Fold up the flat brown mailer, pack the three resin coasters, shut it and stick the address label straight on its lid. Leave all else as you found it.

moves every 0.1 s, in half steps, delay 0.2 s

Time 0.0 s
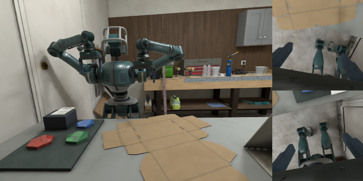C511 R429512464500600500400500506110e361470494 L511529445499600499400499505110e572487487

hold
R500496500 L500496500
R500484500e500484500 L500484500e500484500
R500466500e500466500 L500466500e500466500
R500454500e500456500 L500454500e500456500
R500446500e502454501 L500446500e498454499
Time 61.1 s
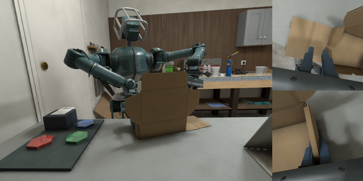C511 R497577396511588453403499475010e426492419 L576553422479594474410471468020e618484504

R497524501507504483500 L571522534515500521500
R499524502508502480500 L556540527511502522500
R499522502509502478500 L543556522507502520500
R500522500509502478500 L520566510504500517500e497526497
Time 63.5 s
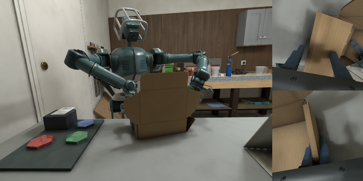C511 R496578395510588453403499477009e426492419 L553565413451583474419445480055e612494490

L483528489488488450491
L499536493488490439500e435444436
L503540493488492441490e447500446
L511544494488494450489e467538460
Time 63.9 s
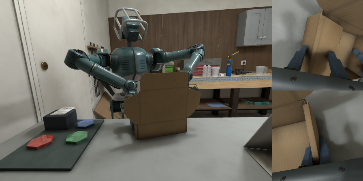C511 R496578395510588453403499477009e426492419 L548569411484591462406474478046e601480478

L512544496489498463490e477548471
L513538499495498481500
L513530501499498493490
L518520503501498498485
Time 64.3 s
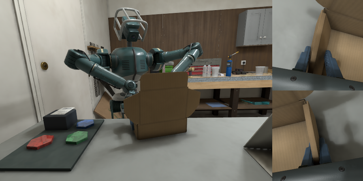C511 R496578395510588453403499477009e426492419 L550576410510588454403499477030e596486472

L524518504503498499490
L532518507503498497490
L540518508504496495490e521516517
L538518507504496495490
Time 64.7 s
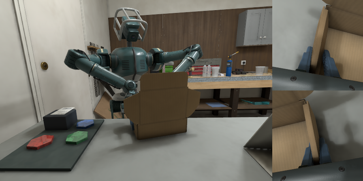C511 R497578395510588453403499477010e427492419 L551576410509588453403498478024e598487473

L533518505505496493490
L527516503506494492490
L527518503506494492491
L525518502505496493492
